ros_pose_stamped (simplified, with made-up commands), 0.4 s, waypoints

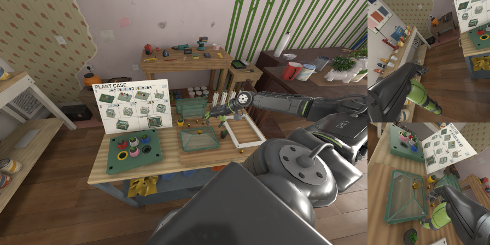R 334 -472 108, 0 -1 -100, 88 48 0, 52, tips 15 13 124, 24 80 125, 7 80 125, -10 40 66, -21 39 60. L 277 424 345, 0 0 -100, -100 0 0, 96, tips 15 12 123, 21 -106 124, 4 -106 125, -13 -107 122, -28 -104 102. Base. Head -39 48. Camera 81 -50 626, 53 -42 -74, -63 -78 0
right_pose: {position: {x: 0.3341, y: -0.4715, z: 0.1082}, orientation: {x: 0.511, y: 0.860, z: -0.001, w: 0.003}}
right_gripper: {position: 0.0518}
right_thumb: {thumb_x: 0.0146, thumb_y: 0.0132, thumb_z: 0.1244}
right_index: {index_x: 0.0236, index_y: 0.0797, index_z: 0.1250}
right_middle: {middle_x: 0.0067, middle_y: 0.0802, middle_z: 0.1249}
right_ring: {ring_x: -0.0097, ring_y: 0.0401, ring_z: 0.0662}
right_little: {little_x: -0.0210, little_y: 0.0394, little_z: 0.0596}
left_pose: {position: {x: 0.2773, y: 0.4242, z: 0.3452}, orientation: {x: 0.707, y: -0.707, z: 0.000, w: 0.000}}
left_gripper: {position: 0.0960}
left_thumb: {thumb_x: 0.0150, thumb_y: 0.0120, thumb_z: 0.1231}
left_index: {index_x: 0.0211, index_y: -0.1056, index_z: 0.1242}
left_middle: {middle_x: 0.0040, middle_y: -0.1062, middle_z: 0.1253}
left_ring: {ring_x: -0.0126, ring_y: -0.1069, ring_z: 0.1215}
left_little: {little_x: -0.0282, little_y: -0.1044, little_z: 0.1022}
base: {forward: 0.0000, left: 0.0000, turn_left: 0.000}
head: {pan: -0.676, tilt: 0.831}

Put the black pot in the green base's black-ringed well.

right_pose: {position: {x: 0.2741, y: -0.5168, z: 0.0951}, orientation: {x: 0.556, y: 0.831, z: -0.005, w: 0.000}}
right_gripper: {position: 0.0517}
right_thumb: {thumb_x: 0.0146, thumb_y: 0.0130, thumb_z: 0.1244}
right_index: {index_x: 0.0236, index_y: 0.0799, index_z: 0.1250}
right_middle: {middle_x: 0.0067, middle_y: 0.0803, middle_z: 0.1249}
right_ring: {ring_x: -0.0098, ring_y: 0.0401, ring_z: 0.0660}
right_little: {little_x: -0.0207, little_y: 0.0394, little_z: 0.0597}
left_pose: {position: {x: 0.2765, y: 0.4244, z: 0.3452}, orientation: {x: 0.707, y: -0.707, z: 0.000, w: 0.001}}
